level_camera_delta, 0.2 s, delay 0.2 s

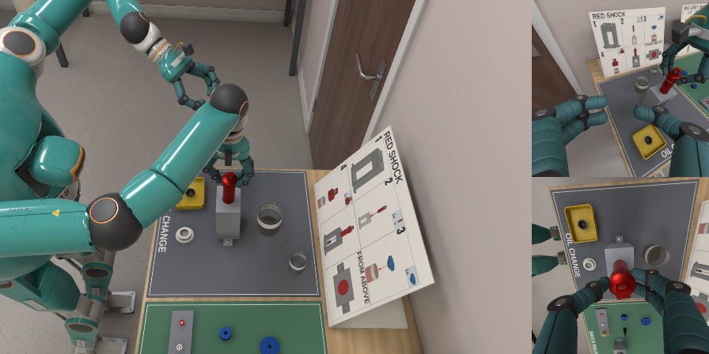R -32 763 593, 0 100 0, 100 0 3, 27, tips 0 -21 145, 12 22 147, -12 23 146. L -90 697 789, 74 58 -34, -42 0 -91, 31, tips 0 25 130, 12 -23 130, -12 -23 131. Base. Camera 972, 6 78 62, 100 -7 0

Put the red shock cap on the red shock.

R500503500500500500485t500525488i500479492m500478492 L500500500t500500500i500501500m500500500 B500500500
